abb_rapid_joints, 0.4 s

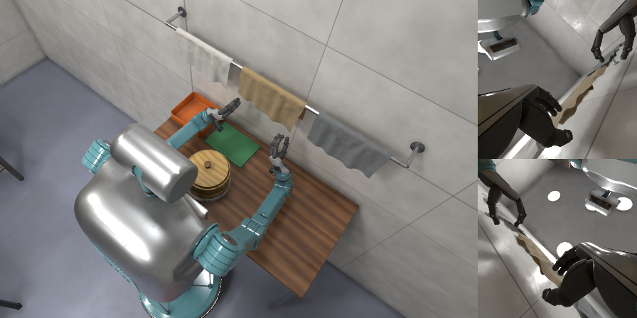R joints 35 2 -8 50 -18 83 -9, 582 -126 298, 79 26 56, -62 33 71, 40, tips 15 19 124, 21 74 126, 4 74 125. L joints 33 4 -6 64 -29 71 -2, 586 113 331, 79 -35 50, 61 45 -64, 40, tips 15 -19 125, 21 -74 125, 5 -75 125. Torso joints 366. Base. Camera -128 -382 1372, 42 27 -87, 62 -79 6
T_ROB_R: MoveAbsJ [34.7,1.7,-7.6,50.2,-17.5,82.5,-8.8], vmax, fine, tool0;
T_ROB_R: g_MoveTo 39.7;
T_ROB_R: Set_thumb [15.3,19.5,124.3];
T_ROB_R: Set_index [21.2,74.0,125.6];
T_ROB_R: Set_middle [4.1,74.3,124.9];
T_ROB_L: MoveAbsJ [33.0,3.7,-6.0,64.2,-28.6,71.1,-2.0], vmax, fine, tool0;
T_ROB_L: g_MoveTo 40.3;
T_ROB_L: Set_thumb [15.4,-19.1,124.6];
T_ROB_L: Set_index [21.0,-74.4,125.3];
T_ROB_L: Set_middle [4.5,-74.5,125.2];
Set_torso [366.5];
Set_base [0.0,0.0,0.0];

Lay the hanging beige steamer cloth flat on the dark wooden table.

T_ROB_R: MoveAbsJ [34.8,1.6,-7.7,51.2,-17.6,81.2,-8.5], vmax, fine, tool0;
T_ROB_R: g_MoveTo 40.0;
T_ROB_R: Set_thumb [15.6,19.9,124.4];
T_ROB_L: MoveAbsJ [33.0,3.8,-6.1,65.4,-28.7,69.9,-1.4], vmax, fine, tool0;
T_ROB_L: g_MoveTo 40.0;
T_ROB_L: Set_thumb [15.3,-19.4,124.6];
T_ROB_L: Set_index [21.0,-75.1,125.3];
T_ROB_L: Set_middle [4.5,-74.5,125.3];
Set_base [0.2,-0.2,0.0];
